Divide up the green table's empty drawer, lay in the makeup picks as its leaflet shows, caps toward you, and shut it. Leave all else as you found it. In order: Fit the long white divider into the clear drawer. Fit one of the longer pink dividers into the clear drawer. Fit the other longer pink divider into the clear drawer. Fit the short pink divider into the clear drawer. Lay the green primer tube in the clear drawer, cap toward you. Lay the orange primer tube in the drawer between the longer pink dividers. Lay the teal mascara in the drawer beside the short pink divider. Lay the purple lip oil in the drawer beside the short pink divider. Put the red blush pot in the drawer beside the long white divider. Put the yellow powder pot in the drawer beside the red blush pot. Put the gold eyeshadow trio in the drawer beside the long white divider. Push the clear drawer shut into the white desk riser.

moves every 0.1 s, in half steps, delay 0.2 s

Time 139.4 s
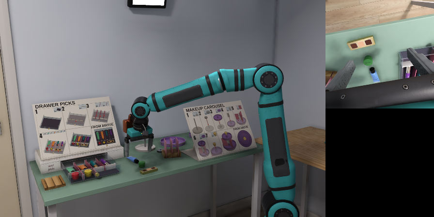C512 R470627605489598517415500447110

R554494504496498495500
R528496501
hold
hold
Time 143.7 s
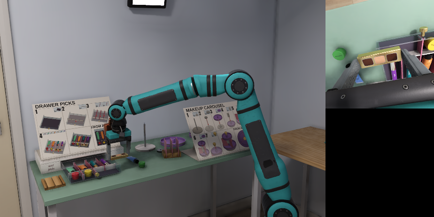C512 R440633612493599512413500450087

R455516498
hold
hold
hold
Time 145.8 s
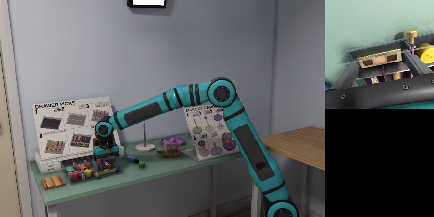C512 R427651611493599513412500452091

hold
R503478499
R503458499
R503436499
R502428496
R500432479507500504500
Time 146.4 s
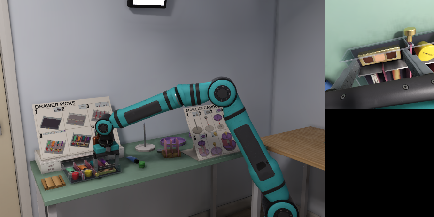C512 R427647611493599513412500452091

R496444457516500509500
R492460427525500513500
R489474407532500517500
R488486400534500521500
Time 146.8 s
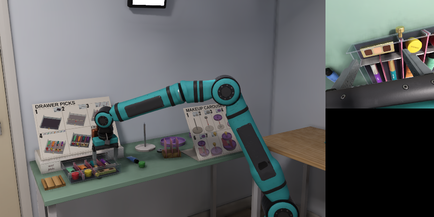C512 R427638607490598517412500452091

R488494405532500520460
R491500420527500517460
R494500440521500511460
R498500462512500507460
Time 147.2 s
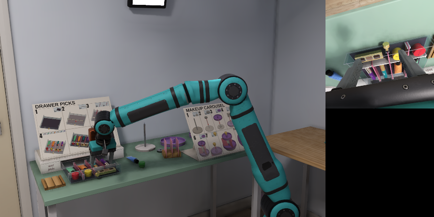C512 R425636592481592535412500452066

R499498481505500503460
R501498494501500503470
R503496499
hold
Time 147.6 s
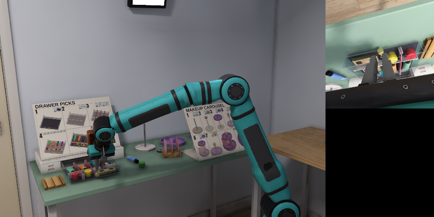C512 R424636586477588541412500452001

R503496499500500500500
hold
hold
hold
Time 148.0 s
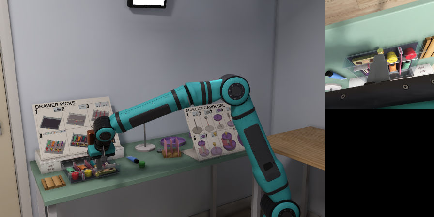C512 R424636586477588541412499452000

R504522502
R504546502
R500566509
R493566517501500498500
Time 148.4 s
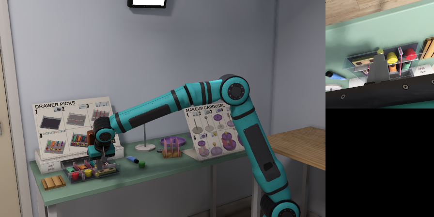C512 R424638586477588541412499452000

R487548527
R483528536
R479510543
R475500550
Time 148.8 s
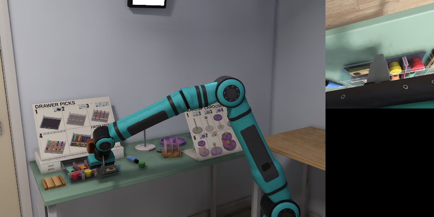C512 R422648589478588542412501452000

R467500564
R458500582
R450500596
R445500605
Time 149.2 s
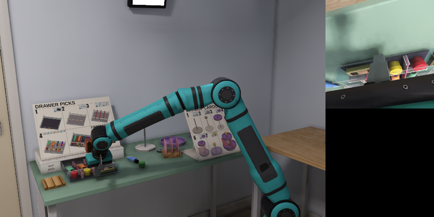C512 R418649596478588541412501452000

R444500608
R443498610
R443498608
R446498603
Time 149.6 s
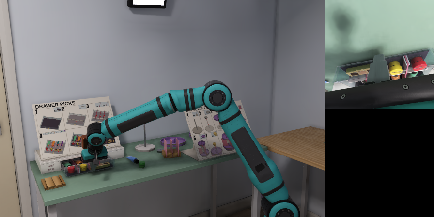C512 R410649612478589541412501452000

R453498591
R462498575
R471498557
R479498543
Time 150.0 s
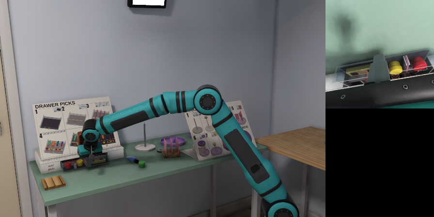C512 R402649627478589541412501452000

R486498529
hold
hold
hold
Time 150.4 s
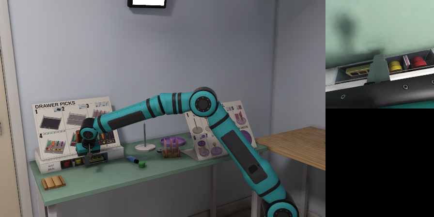C512 R398649633478589541412501452000

hold
R510494485
R523486462499500502500
R537464436
R546438420497500501500
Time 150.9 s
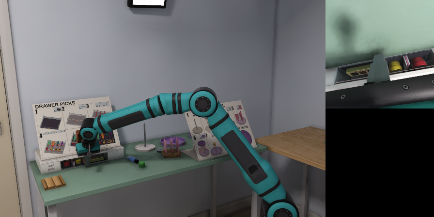C512 R399649633478589541412501452000

R547418416496500498500
R545406422496500498540
R539400432495500497540
R535402439495500497540
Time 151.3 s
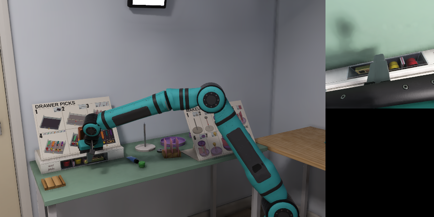C512 R405640621478589540412500452000

R527414453496500498540
R521432466496500498524
R513456480
hold
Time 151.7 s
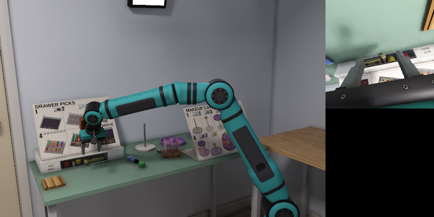C512 R410625611479590538412500452070

hold
R503494499
hold
hold
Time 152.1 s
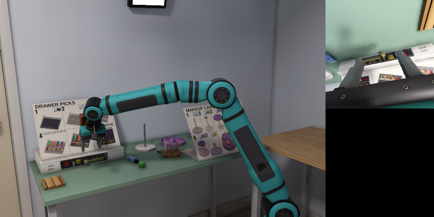C512 R411622610480591537412500452070

hold
hold
hold
hold
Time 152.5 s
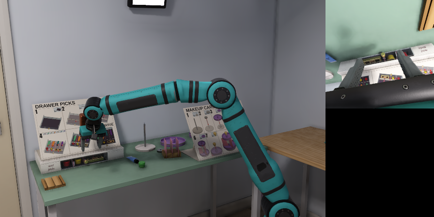C512 R411621609480591537412500452070

hold
hold
hold
hold
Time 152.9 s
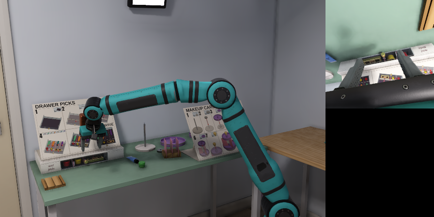C512 R411621609480591537412500452070

done
